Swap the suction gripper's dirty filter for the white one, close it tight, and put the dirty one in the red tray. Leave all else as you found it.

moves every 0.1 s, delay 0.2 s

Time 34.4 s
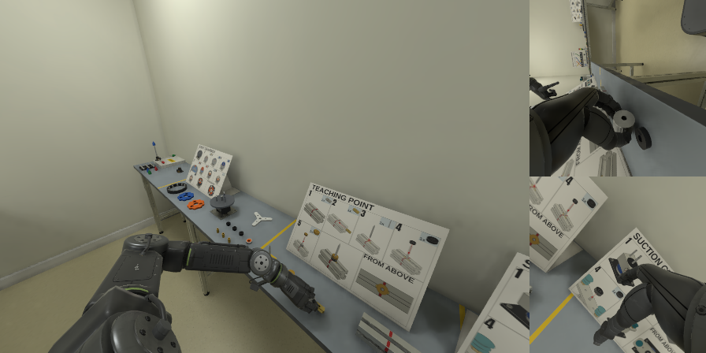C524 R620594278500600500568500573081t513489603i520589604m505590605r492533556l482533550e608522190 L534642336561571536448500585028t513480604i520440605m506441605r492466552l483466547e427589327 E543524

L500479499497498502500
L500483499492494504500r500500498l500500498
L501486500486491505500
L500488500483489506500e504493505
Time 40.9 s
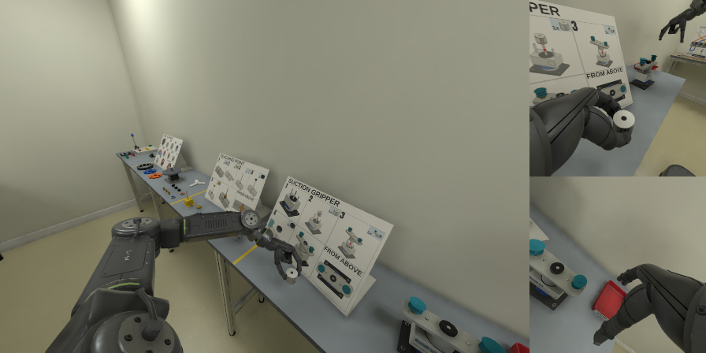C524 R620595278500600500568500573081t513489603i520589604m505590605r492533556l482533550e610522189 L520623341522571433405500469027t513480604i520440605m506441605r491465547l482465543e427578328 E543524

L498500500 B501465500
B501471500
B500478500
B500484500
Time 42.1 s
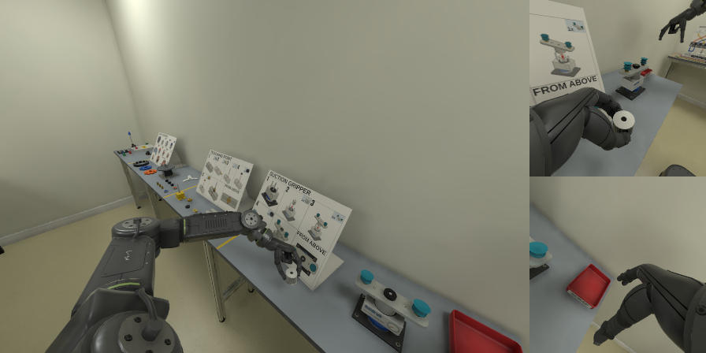C524 R620594278500600500568500573081t513489603i520589604m505590605r492533556l482533550e608522190 L521623341522570432405500469028t511481604i520440605m506441605r491464547l482465542e425578329 E543524

E466521
E432541
E402560
E384571
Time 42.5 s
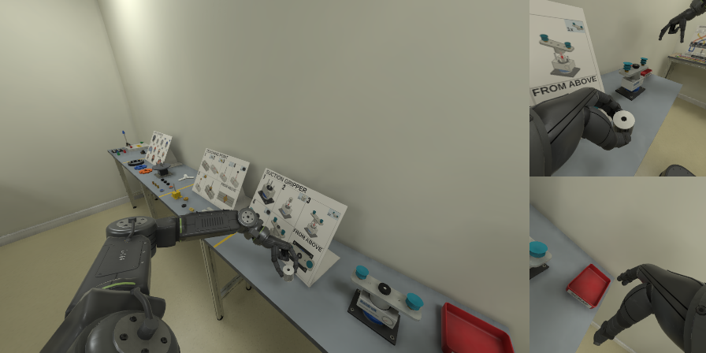C527 R616593287500600500563500578081t513489603i520589604m505590605r492533556l482533550e611521198 L512622342527570434407500463027t512481605i520440605m505441605r491464547l482465542e418577323 E539527

E385571
E404559
E438538
hold
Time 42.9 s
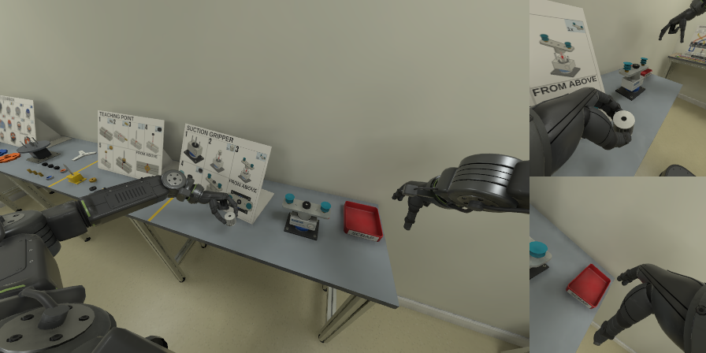C543 R577587334500600500521500598081t513489603i520589604m505590605r492533556l482533550e612514253 L459616337553570453434500425027t512481605i520440605m505442605r491464547l482465542e383571278 E512543

hold
hold
hold
hold
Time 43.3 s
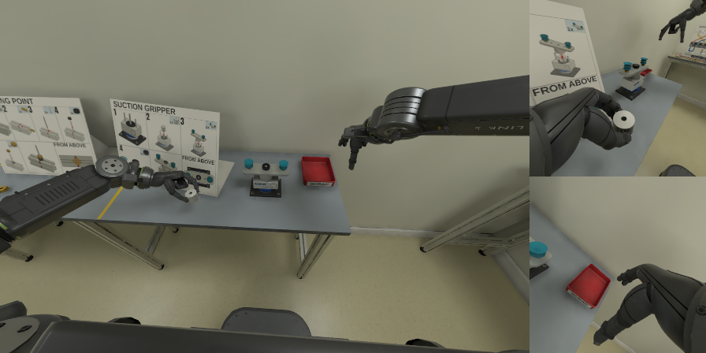C549 R560585346500600500505500600081t513489603i520589604m505590605r492533556l482533550e607512271 L443614330560570462446500416027t512481605i520440605m505442605r491464547l482465542e377569260 E503549

hold
L500509500501500501500
L499520502502500502500
L498534504503500503500
L497543505503500503500
L498541503
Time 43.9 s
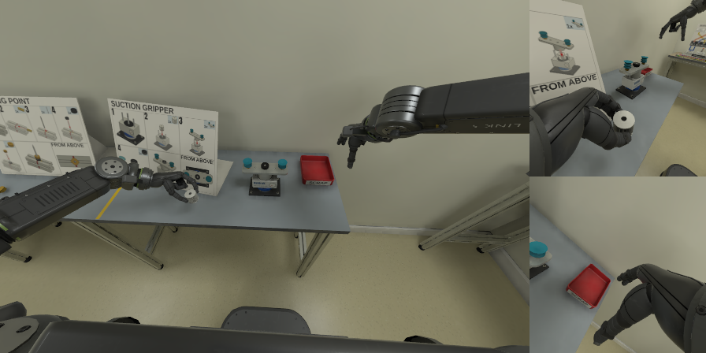C549 R559585346500600500505500600081t513489603i520589604m505590605r492533556l482533550e607512271 L442618331559572463447501415027t512481605i520440605m505442605r491464547l482465542e378571261 E503549

L499534502
L499524500501500501500
L500517499
L500510499
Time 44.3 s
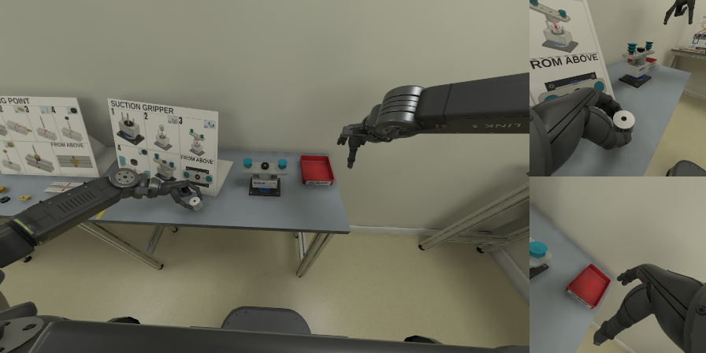C549 R559585346500600500505500600081t513489603i520589604m505590605r492533556l482533550e607512271 L441630332558573464446501416027t512481605i520440605m505442605r491464547l482465542e381577262 E503549

L501505499t501485496m500506498
hold
hold
hold
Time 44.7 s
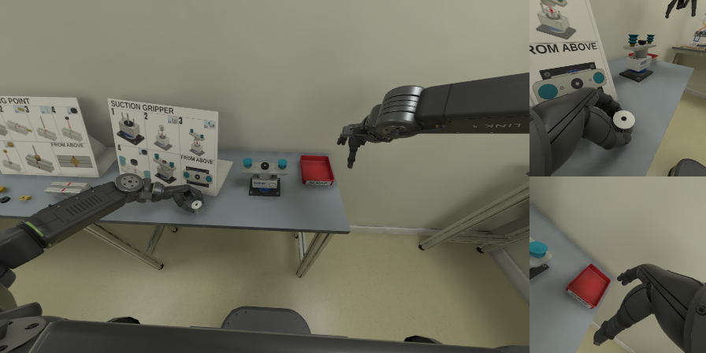C549 R559585346500600500505500600081t513489603i520589604m505590605r492533556l482533550e607512271 L441634332558574465446501416027t512481605i520440605m505442605r491464547l482465542e381579263 E503549

L500499499t501489498i500506499m500505499
L500498499t500496500i500502500m500502500
Lt500501500i500499500m500499500
L500497499t500501500m500499500
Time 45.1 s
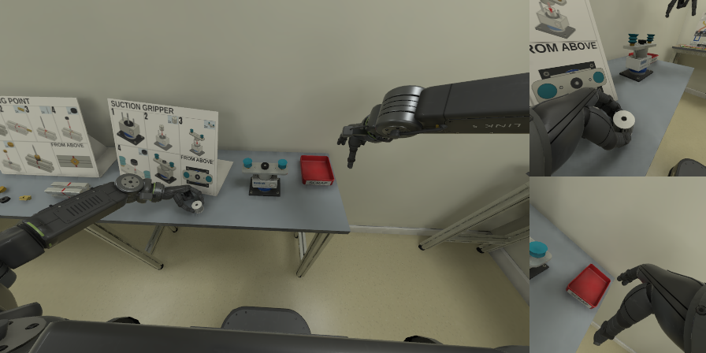C549 R559585346500600500505500600081t513489603i520589604m505590605r492533556l482533550e607512271 L441634332558574465446501416028t512481605i520440605m505441605r491464547l482465542e381578263 E503549

Lt500501500i500498500m500498500
L501497499t500502500i500497500m500498500
L501494499t500506500i500494500m500494500r500501501l500501501
L502490498501499501500t501507500i500494500m500493500r500500503l501502502
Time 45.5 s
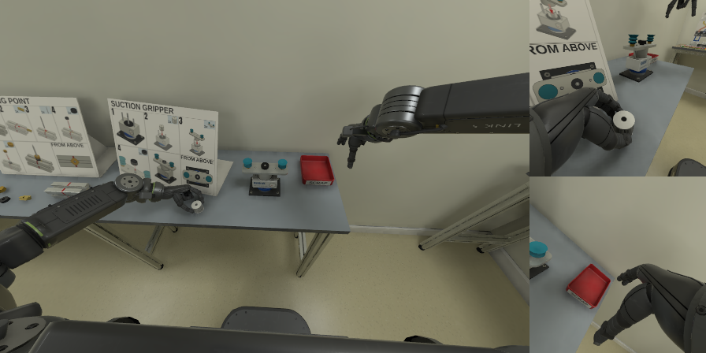C549 R559585346500600500505500600081t513489603i520589604m505590605r492533556l482533550e607512271 L441634332558574465446501416032t512483605i520438605m505440606r491464547l482465542e381578262 E503549

L502488498503498506500t501505500r500500504l500501503
L503489497505497512500r500501502l501502504
L503489497507495516500r500502504l500501505
L503490497509494518500
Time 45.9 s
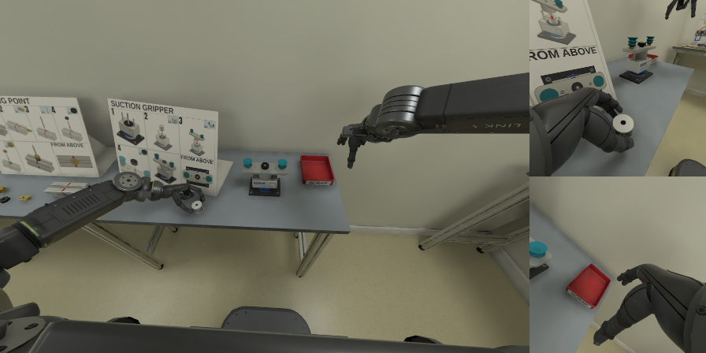C549 R559585346500600500505500600081t513489603i520589604m505590605r492533556l482533550e607512271 L442631332555576467448501415044t513489605i520432605m505433606r491464550l482466545e379575261 E503549

L503489497510494519500r500501504
L504489497510494520500r500500502
L504490497510494520500r500500502l501500501
L504490497509494520500
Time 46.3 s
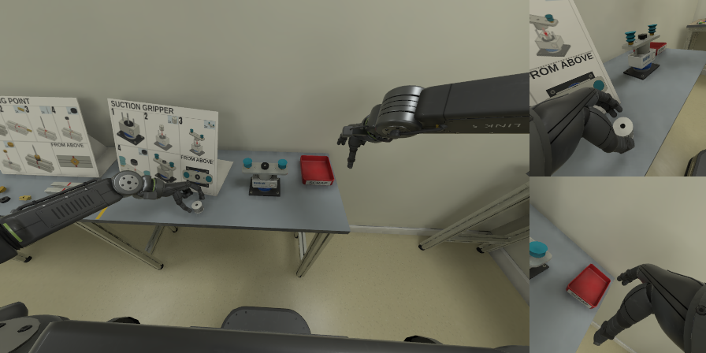C549 R559585346500600500505500600081t513489603i520589604m505590605r492533556l482533550e606512271 L442629332540589477453499412045t513490605i520432605m505432606r492466554l482467549e377569259 E503549

L504491497510494520500
L504490498510494520500
L504491498510494520500
L503491499510494519500
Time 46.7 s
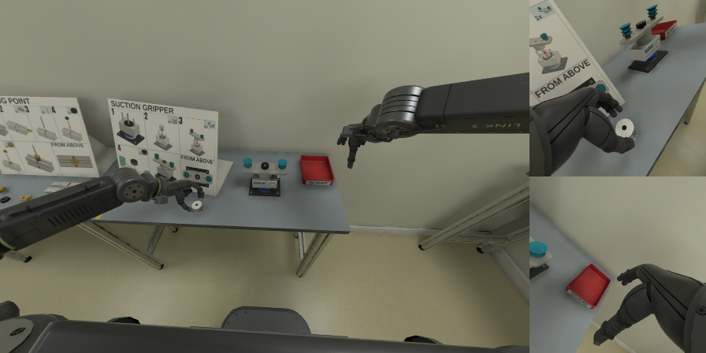C549 R559585346500600500505500600081t513489603i520589604m505590605r492533556l482533550e606512271 L442626331520597489459498409045t513490605i520432605m505432606r492466556l482467550e377567259 E503549

L502493499507495513500
hold
L501498499502499503500
hold
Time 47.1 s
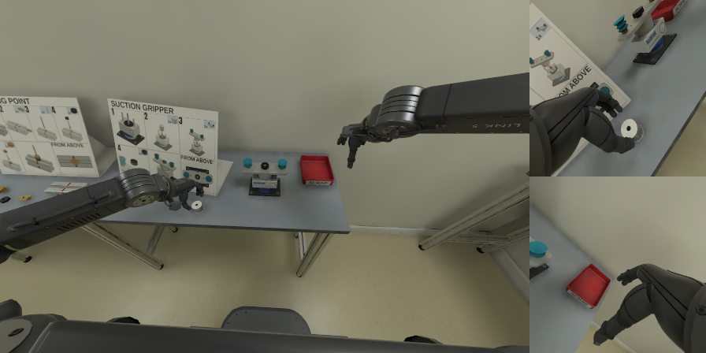C549 R559585346500600500505500600081t513489603i520589604m505590605r492533556l482533550e606512271 L443624331501600499466500406045t513490605i520432605m505432606r492466556l482467550e377568261 E503549

hold
hold
hold
R490501501500502500500t500505501i500492501m500494500e495503509
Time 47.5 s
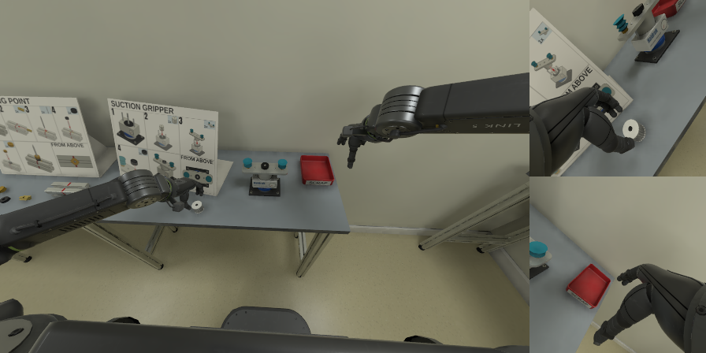C549 R559585346500600500505500600081t513489603i520589604m505590605r492533556l482533550e606512271 L443623332500600501466500406045t513490605i520432605m505432606r492466556l482467550e377569261 E503549

R478503503500504500500t500511501i500486501m500489500e490507519
R461506506500507500500t500511501i500486501m500488500e481512532
R448508509500509500500t500513500i500489500m500488500e472516542
R438510510501511500500t500512500i500489500m500488500e458513547
R433511511501512501500t500512500i500491500m500488500e446507546
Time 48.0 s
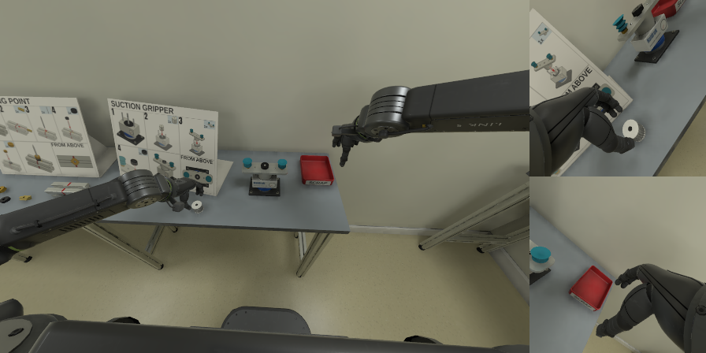C549 R552586348500600499510501599064t513500605i520575606m505578605r492533556l482533550e601515279 L443623332499600501466500406045t513490605i520432605m505432606r492466556l482467550e377569261 E503549

R431511511501512501500t501516499i500493499m500492499r500500499l500500499
R430511511501512501500t500501500i500498500m500499500l501500500
R431511510501512500500t500502500i500498500m500498500
R432512510501512500500t499497500i500501500m500499500
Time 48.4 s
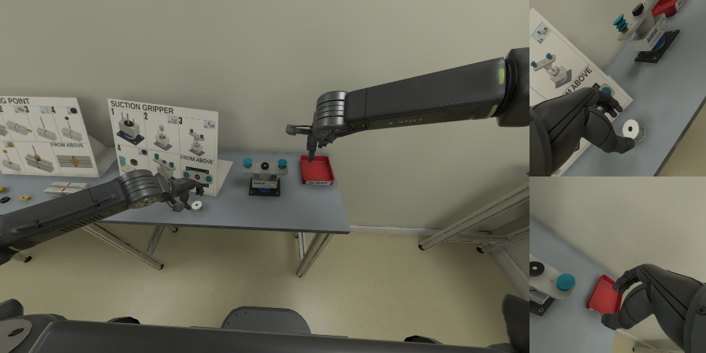C549 R530590352500600499524501597036t513516604i520564605m505565605r492533555l482533550e582517294 L443624331499600501466500406045t513490605i520432605m505432606r492466556l482467550e378569261 E503549

R438519509501510500500
R447528508501508501500
R465533505501505501500
R482534502
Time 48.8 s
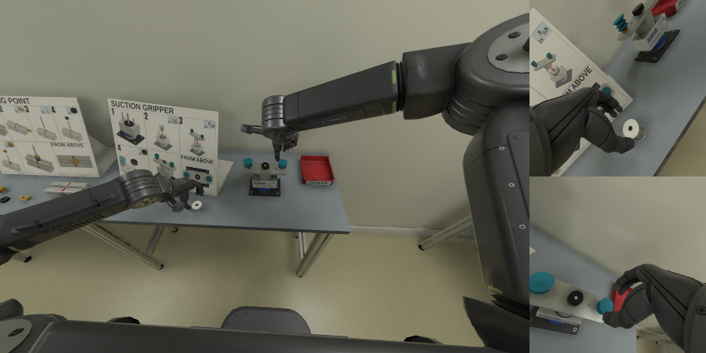C549 R509595355501600500536500593038t512514604i520564605m505565605r492533555l483533550e561523302 L443624331500600501466500406045t513490605i520432605m505432606r492466556l482467550e378569261 E503549

R495529500
R500522499
R501514499
hold
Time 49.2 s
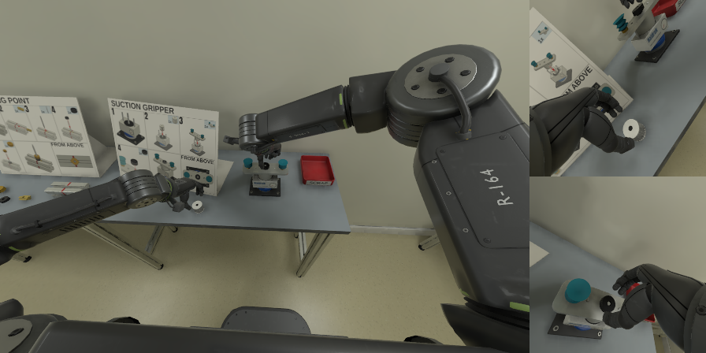C549 R502606356500600500539500592038t512514604i520565605m505565605r492533555l483533550e555529305 L443624331500600501466500406045t513490605i520432605m505432606r492466556l482467550e378569261 E503549

R501502499
hold
hold
hold
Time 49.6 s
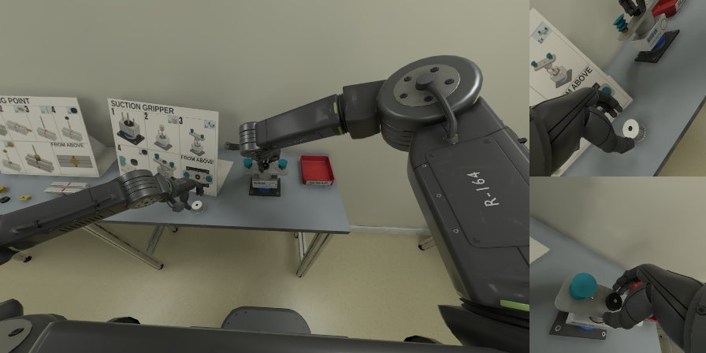C549 R502608357500600500539500592038t512514604i520565605m505565605r492533555l483533550e554530305 L443624331500600501466500406045t513490605i520432605m505432606r492466556l482467550e378569261 E503549

hold
R502499498
hold
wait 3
R501499499t500505500i500495500m500495500
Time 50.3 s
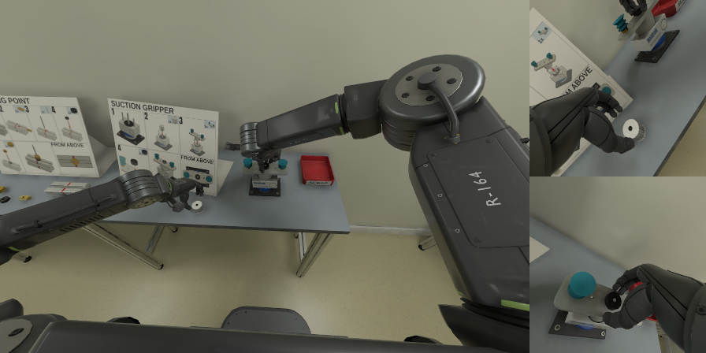C549 R502608356500600500539500592038t512514604i520565605m505565605r492533555l483533550e555530305 L443624331500600501466500406045t513490605i520432605m505432606r492466556l482467550e378569261 E503549

Rt500511500i500489500m500489500
Rt500512500i500489500m500489500
Rt501503500i500499500m500499500
Rt501511497i499496498m500497498r500501499l500500499
Rt502522492i499491497m499492496r500500497l500500498
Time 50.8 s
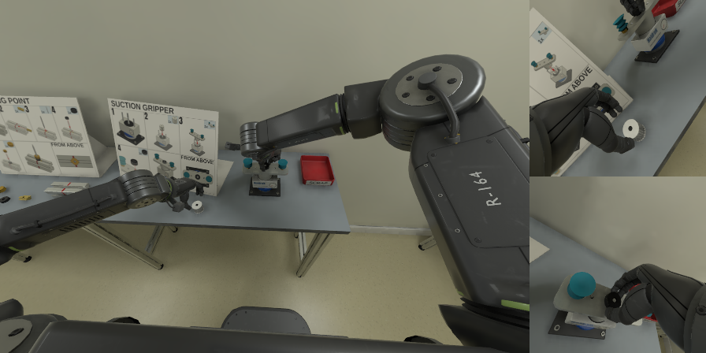C549 R502608356500600500539500592024t512521605i520558606m505557605r492533555l483533550e555530305 L443624331500600501466500406045t513490605i520432605m505432606r492466556l482467550e378569261 E503549

Rt503527489i498487496m499488495
Rt503525490l500500498
R501499499500490500500t503526490i498485496m500487495r500500498l500500498
R501499499500473500500r500500498e529509501
R502499499500457500500r500500498l501500498e546515500
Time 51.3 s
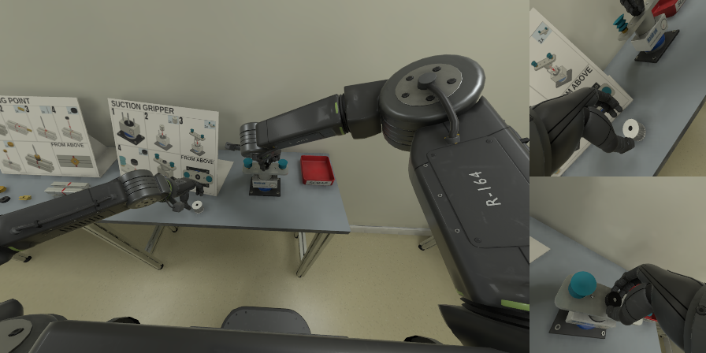C549 R502608356500600500539500592020t512524604i519557605m504556604r492533552l482533548e555530305 L443624331500600501466500406045t513490605i520432605m505432606r492466556l482467550e378569261 E503549

R502499499500448500500t503526489r500500498
R502499499500454500500
R501499499500470501500r500501498l500500498
R501499499500485501500
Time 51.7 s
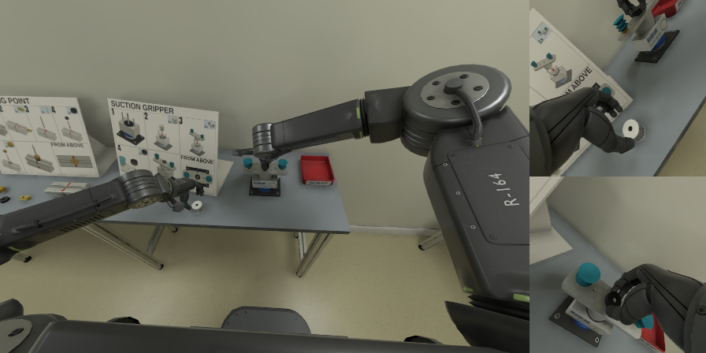C549 R502608356501600500494500600020t513524604i520557605m505555604r492533550l483533545e568534305 L443624331500600501466500406045t513490605i520432605m505432606r492466556l482467550e378569261 E503549

hold
hold
Ri498485495r499501499l500501499
Rt501520493i498489497m500491497l500501500
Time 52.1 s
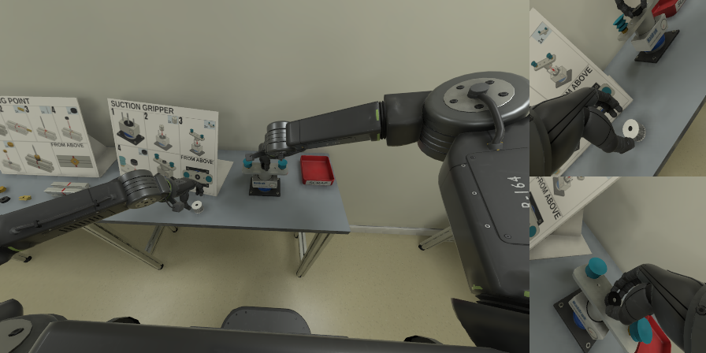C549 R502608356500600500475500597020t513524604i520557605m505555604r492534548l483533544e572534304 L443624331500600501466500406045t513490605i520432605m505432606r492466556l482467550e378569261 E503549

R500498499t500507498i499496499m500497499r500500499
Rt500499500i500501500m500501500r501499501l500499500
Rt500499500i500501500m500501500l500499500
R501498498t500499500i500502500m500502500
R501498498t500499500i500502500m500502500
Rt500494500i500505500m500506500r500500501l500500501
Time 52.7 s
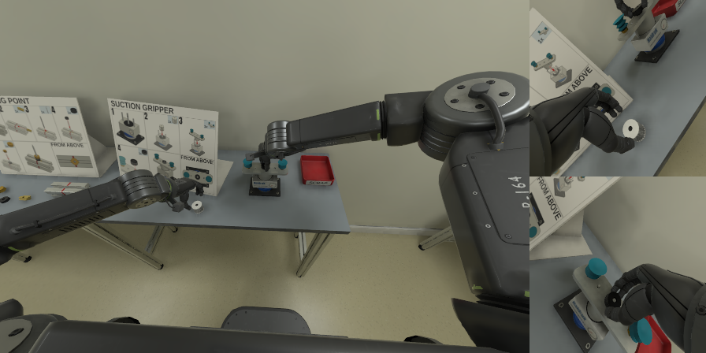C549 R502608356500600500475500597024t513521604i520558605m505557605r493534549l482533544e572534304 L443624331500600501466500406045t513490605i520432605m505432606r492466556l482467550e378569261 E503549

Rt500493500i500506500m500508500r499500503l500500503
Ri500504500m500506500r499499503l500499503
Rm500502500l500500504
Rr500500502
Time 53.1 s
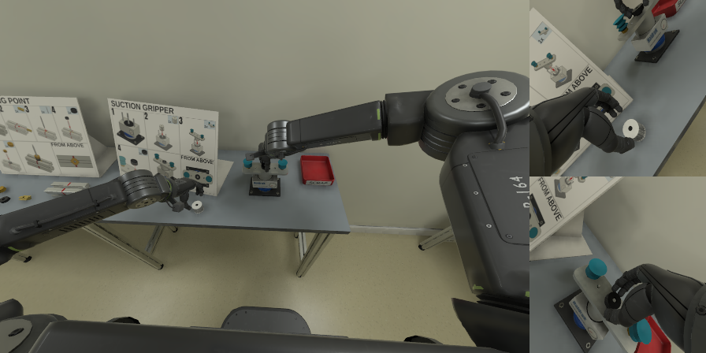C549 R502608356500600500475500597036t513516604i520564606m505564605r492534550l482533545e572534304 L443624331500600501466500406045t513490605i520432605m505432606r492466556l482467550e378569261 E503549

R504500505r500500502l500501502
R509501516501501500500
R510501524r500500502l501500501
R506501528
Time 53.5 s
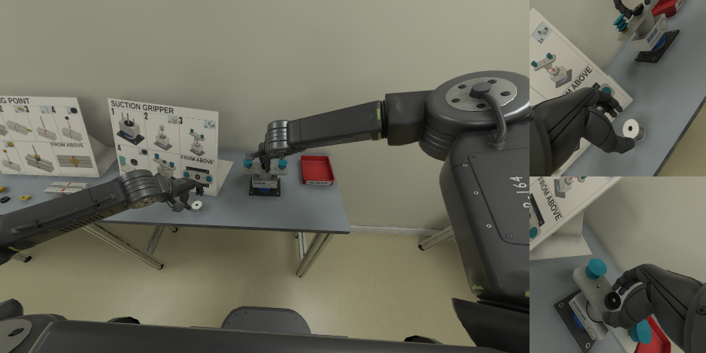C549 R502608357500600500475500597038t513514604i520564606m505565605r492533553l482533549e572534304 L443624331500600501466500406045t513490605i520432605m505432606r492466556l482467550e378569261 E503549

R496500525
R484499518t501504500r500501501l500500501
R478499507
R476499494t503503500
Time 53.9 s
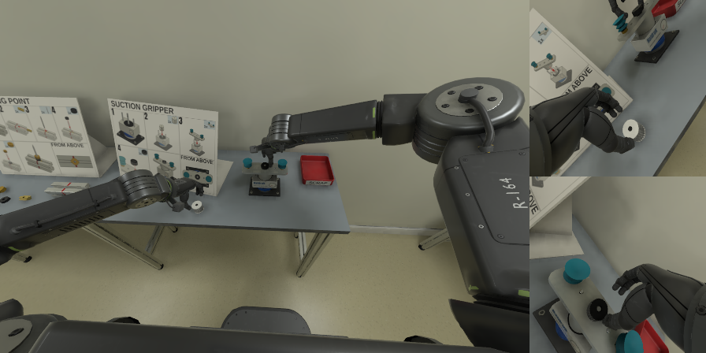C549 R503608366500600500476500597040t510512604i520564606m505565605r492533555l482533549e568537306 L443623331500600501466500406045t513490605i520432605m505432606r492466556l482467550e377569261 E503549

R481499483t506501501
R491499474t506498501
R504499474t505494501
R517499479500500500500t502493501
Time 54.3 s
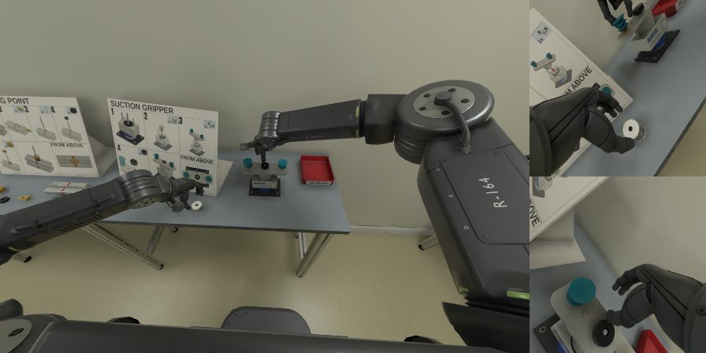C549 R496608365500600500475500597032t512520604i520564606m505565605r492534555l482533550e564537306 L443624331500600501466500406045t513490605i520432605m505432606r492466556l482467550e378569260 E503549

R523499491
R525500503t497495500
R519500514t494498500
R510500522t494501499
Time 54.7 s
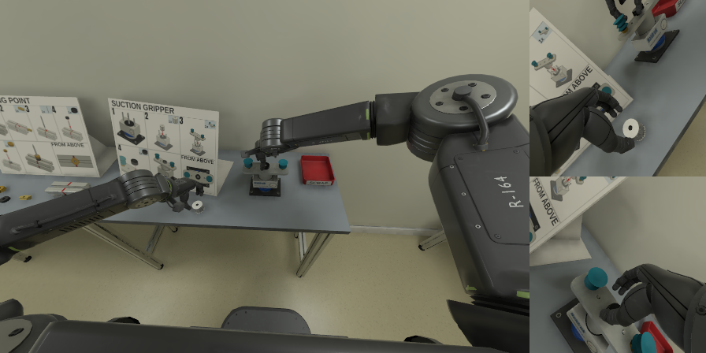C549 R501608359500600501476499597040t519512605i520564606m505565605r492534555l482533550e571535305 L443623331500600501466501406045t513490605i520432605m505432606r492466556l482467550e378569261 E503549

R497499523t495505499
R485499518t498507499
R478499507t500507500
R477499494t502504500
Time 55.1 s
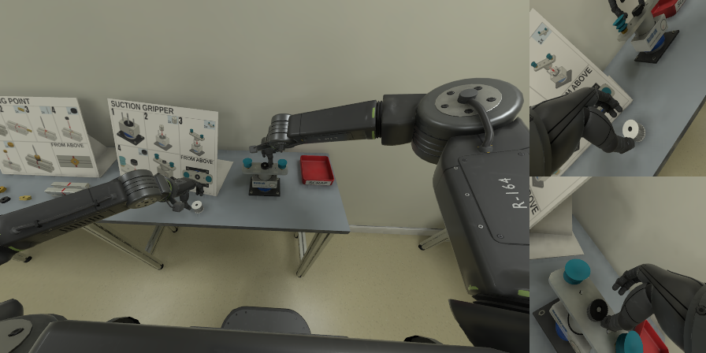C549 R503608366500600500475500597042t510510604i520564606m505565605r492534555l482533550e568537306 L443624331500600501466500406045t513490605i520432605m505432606r492466556l482467550e377569261 E503549

R482498483t506503501
R491499475t508500501
R504499474t506495501
R516500478t504492501
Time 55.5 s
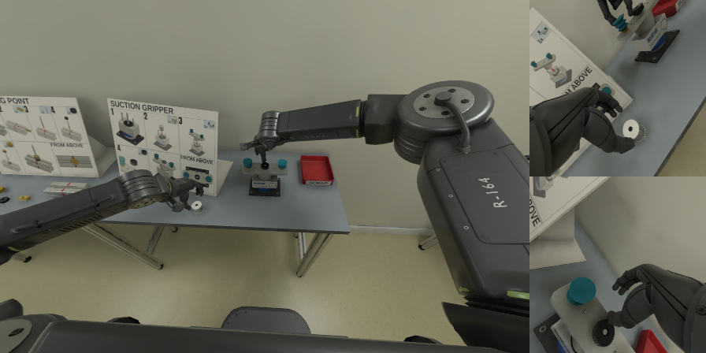C549 R496608365500600500475500597031t510521603i520564606m505565605r492534555l482533550e564537306 L443624331500600501466500406045t513490605i520432605m505432606r492466556l482467550e378569260 E503549

R524500489t500490501e519494495
R527500502t497490501
R521500514t494494500
R511500523t492499500
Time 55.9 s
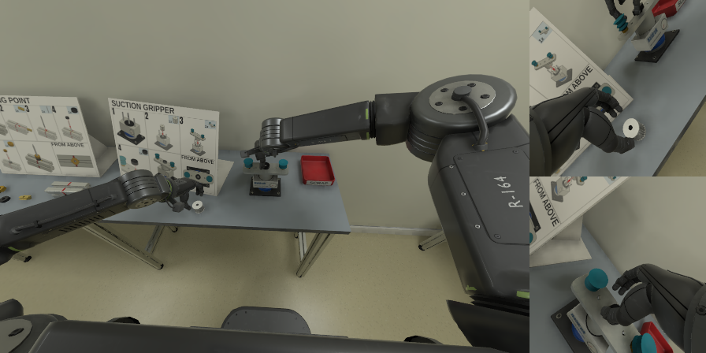C549 R501608359500600501475499597039t520514605i520564606m505565605r492534555l482533550e570535305 L443623331500600501466501406045t513490605i520432605m505432606r492466556l482467550e378569261 E503549

R497500523t494504500
R485499517t497506500
R478498506t500506500
R477498493t502505500
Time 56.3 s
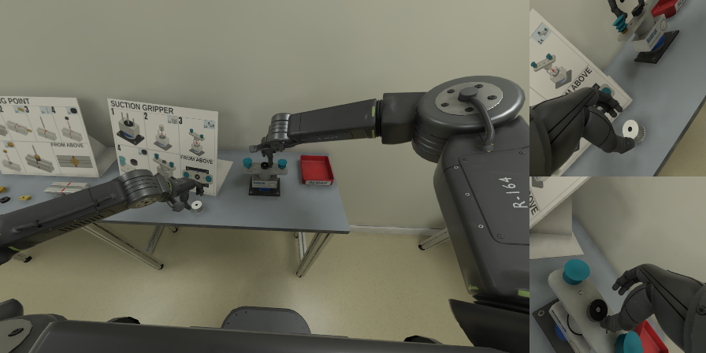C549 R503608366500600500475500597043t510509605i520564606m505565605r492534555l482533550e568536305 L443623331500600501466500406045t513490605i520432605m505432606r492466556l482467550e377569261 E503549

R482499483t506503500
R491500475t508499501
R504500474t508495501e514501498
R517500478t505491501e524504497
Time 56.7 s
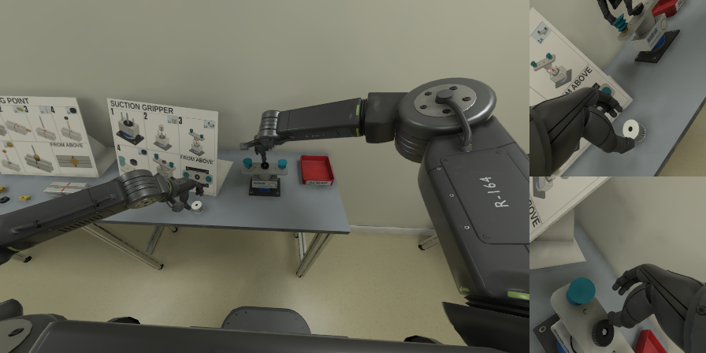C549 R496607365500600500475500597031t509521603i520564606m505565605r492534555l482533550e564536306 L443623331500600501466500406045t513490605i520432605m505432606r492466556l482467550e378568260 E503549

R525500489t501490501
R527500502t498491501
R521500514t494494500
R510500522t492499500
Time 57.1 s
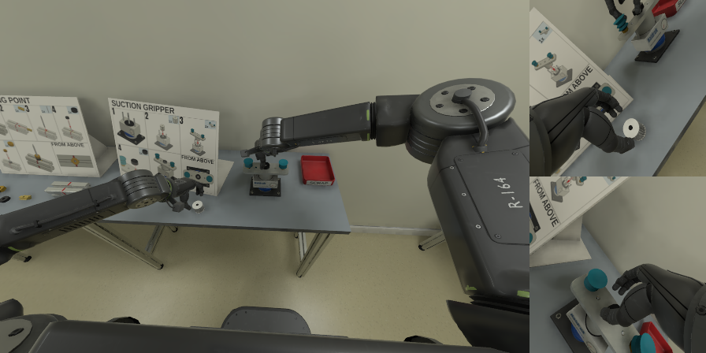C549 R501608359500600500475500597039t520513605i520564606m505565605r492534555l482533550e572537305 L443624331500600501466501406045t513490605i520432605m505432606r492466556l482467550e378569261 E503549

R497500523t494504500
R485499517t497506500
R478499506t500507500
R477499493t503507500
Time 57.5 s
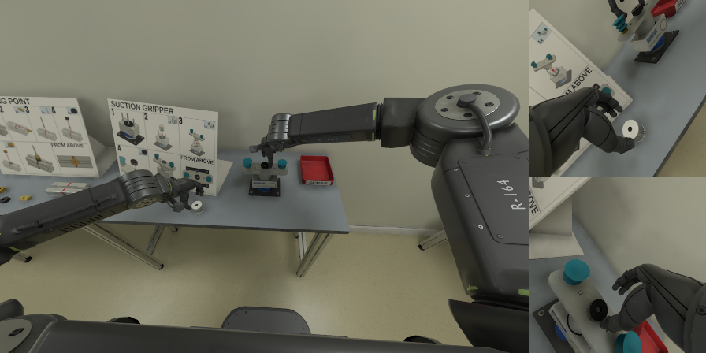C549 R503608366500600500475500597045t510508605i520564606m505565605r492534555l482533550e569539306 L443624331500600501466500406045t513490605i520432605m505432606r492466556l482467550e377569261 E503549

R482499483t506505500
R491499475t508500500
R504500474t508495501
R516500478t505492501
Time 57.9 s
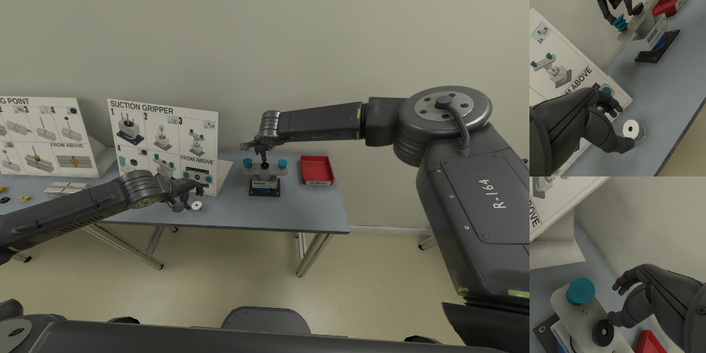C549 R496608365500600500475500597031t509521603i520564606m505565605r492534555l482533550e565538306 L443624331500600501466500406045t513490605i520432605m505432606r492466556l482467550e378569260 E503549

R524500489t501490501
R527500502t497490501
R522500514t494493501
R512500522t491499500
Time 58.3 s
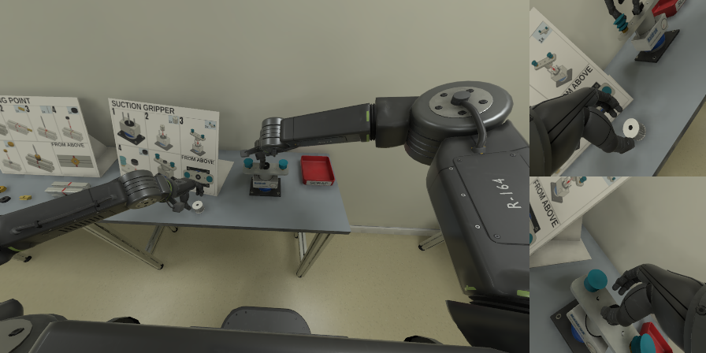C549 R500607360500600500475500597038t521514604i520564606m505565605r492534555l482533550e572537305 L443624331500600501466501406045t513490605i520432605m505432606r492466556l482467550e378569261 E503549

R499500523t492505500
R485499518t496508500
R478499506t499507500
R476499493t502506500
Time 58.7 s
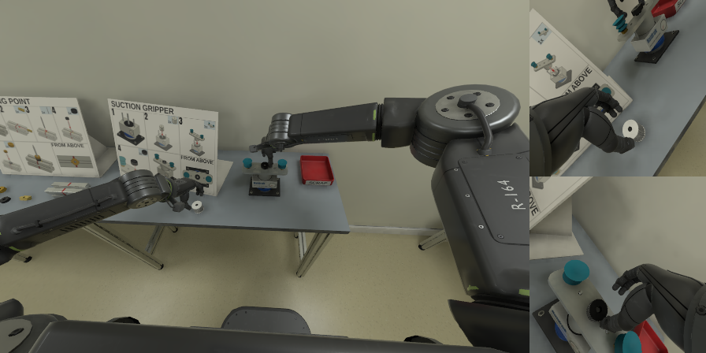C549 R503608366500600500475500597044t510508604i520564606m505565605r492534555l482533550e569539306 L443624331500600501466500406045t513490605i520432605m505432606r492466556l482467550e377569261 E503549

R482499482t505504500
R492499475t507500500
R504500474t507495501
R517500478t505491501
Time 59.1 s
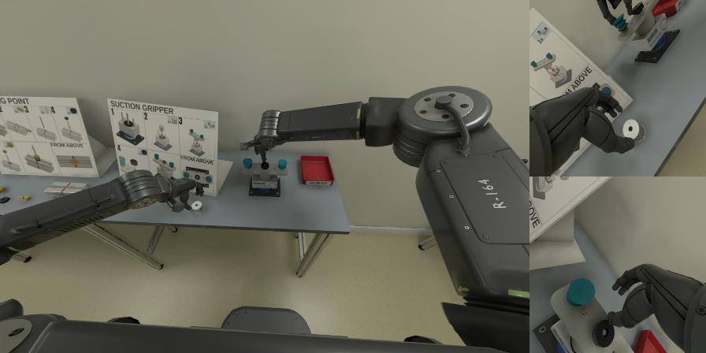C549 R496607365500600500475500597031t508521603i520564606m505565605r492534555l482533550e565539306 L443624331500600501466500406045t513490605i520432605m505432606r492466556l482467550e378569260 E503549

R524500489t501489502
R527500502t497489501
R522500514t493492501
R512500522t491498500
